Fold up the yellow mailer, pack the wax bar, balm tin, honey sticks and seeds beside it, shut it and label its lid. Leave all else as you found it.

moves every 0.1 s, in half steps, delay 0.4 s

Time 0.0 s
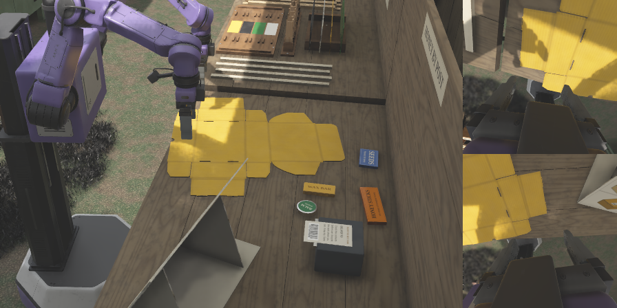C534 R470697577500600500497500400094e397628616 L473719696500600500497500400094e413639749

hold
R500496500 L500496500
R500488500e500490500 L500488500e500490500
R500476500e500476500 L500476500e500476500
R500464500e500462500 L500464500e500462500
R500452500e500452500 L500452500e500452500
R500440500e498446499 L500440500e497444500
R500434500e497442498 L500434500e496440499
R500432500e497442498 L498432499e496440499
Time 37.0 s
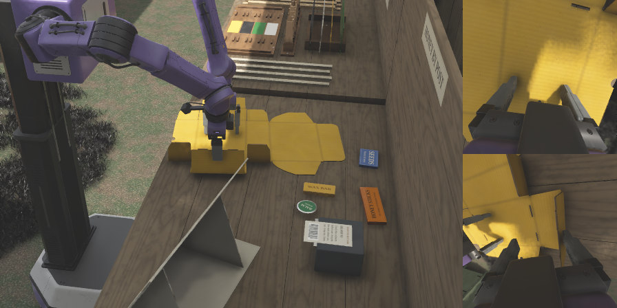C534 R490726608501596527497527404090e436621555 L491746650500597474400500502090e464622697

R508536556
R507530538
R507516520
R506484505
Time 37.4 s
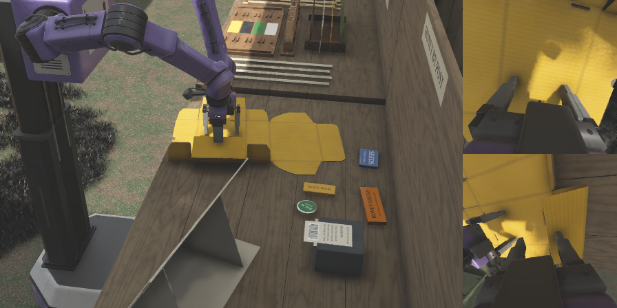C534 R490726620501597525498525403061e441620565 L491746650500597474400500502090e464622697

R506454499
R505428496e479458482
R506416495e474454481
R506420495e474458481
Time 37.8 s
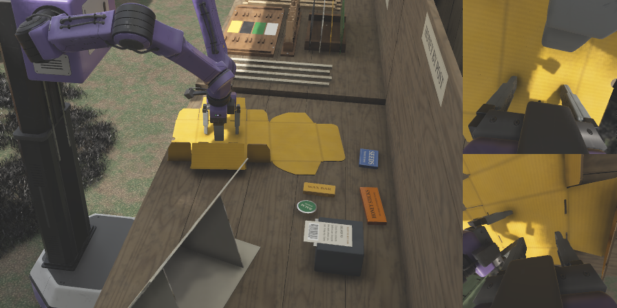C534 R490729626501597526497526403060e443622568 L491746650500597474400500502090e464622697

R507432498499496502503e478466486
R506460499498484499500
R506484502499470494500 L502522501
R508502503500460490500 L500494510500496503500
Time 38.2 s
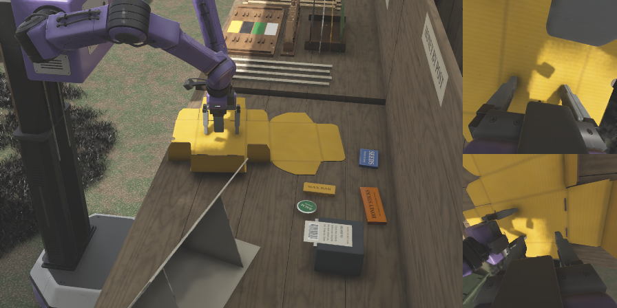C534 R490718625501597526498526403060e439615565 L491746650500597474400500502090e464622697

R506510505500456490504 L495462521500490503500
R505512506500454487500 L487448530502476504500
R500510507500452487503 L481446533504466505500
R495508506500452487500 L473462533504458508500
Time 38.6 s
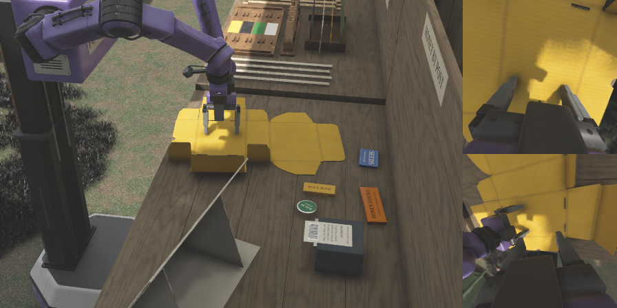C534 R490711625501597526507525404063e438613564 L491746650500597474400500502090e464621697

R498508506500452487503 L473476530504454508500
R501512506500452487500e506528489 L476486529504452508500
R504514505500452487500e504526488 L476492529504452508500
R501512506500452487500 L473494530506452509500
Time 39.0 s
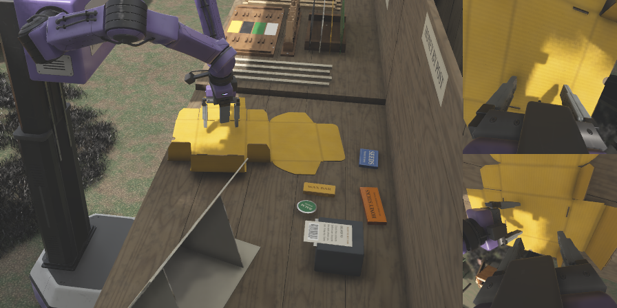C534 R491713626500597525533524409070e439616563 L489740654501597475401498489091e461612698

R498510506500452487505 L473494530506452509500
R498510506500452487500 L471496529506452509500
R500512507500452487500 L474496528505452506500
R501514506500452487500 L474498528505452506500
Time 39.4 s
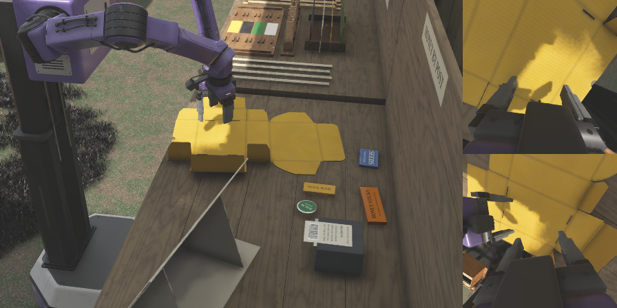C534 R491714627500597525557521421073e439620561 L485737659502597477407494464091e458607697

R501516506500452487505 L474496528505452506500
R501516506501454486500e503528492 L474496528506452509500
R500518507501454486503 L473496527506452509500
R500520507500452487500 L473496527506452509500
